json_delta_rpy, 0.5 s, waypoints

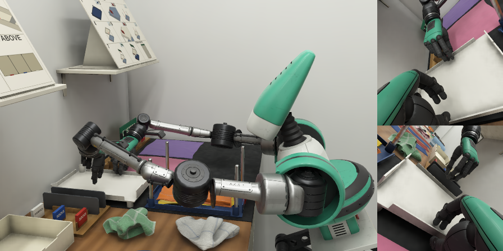R 761 -87 37, 19 30 -94, 13 94 32, 18, tips 15 30 125, 24 63 125, 6 64 125, -10 40 66, -21 39 59. L 765 107 89, 18 -10 -98, -24 96 -14, 21, tips 15 -29 124, 23 -64 125, 6 -65 125, -10 -40 66, -21 -39 60. Base. Camera 219 1161 556, 21 -94 -25, -98 -22 0

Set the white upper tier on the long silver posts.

{"right": {"position": {"x": 0.0, "y": 0.0, "z": -4.0}, "rotation": {"roll": 0.1, "pitch": 0.4, "yaw": -0.3}, "thumb": {"thumb_x": 0.1, "thumb_y": 0.7, "thumb_z": -0.4}, "index": {"index_x": -0.1, "index_y": -0.9, "index_z": -0.7}, "middle": {"middle_x": 0.0, "middle_y": -0.3, "middle_z": -0.6}, "ring": {"ring_x": 0.0, "ring_y": 0.1, "ring_z": 0.2}, "little": {"little_x": -0.6, "little_y": -0.1, "little_z": 0.0}}, "left": {"position": {"x": -0.3, "y": 0.7, "z": -0.1}, "rotation": {"roll": 0.2, "pitch": 0.0, "yaw": 0.0}, "grip": 0.21, "thumb": {"thumb_x": -0.3, "thumb_y": -0.1, "thumb_z": 0.1}, "index": {"index_x": 0.0, "index_y": 0.5, "index_z": 0.1}, "middle": {"middle_x": 0.0, "middle_y": 0.6, "middle_z": 0.1}, "ring": {"ring_x": 0.2, "ring_y": 0.5, "ring_z": 0.8}, "little": {"little_x": -0.5, "little_y": -0.3, "little_z": 0.0}}, "base": {"forward": 0.3, "left": 0.0, "turn_left": 0.0}}
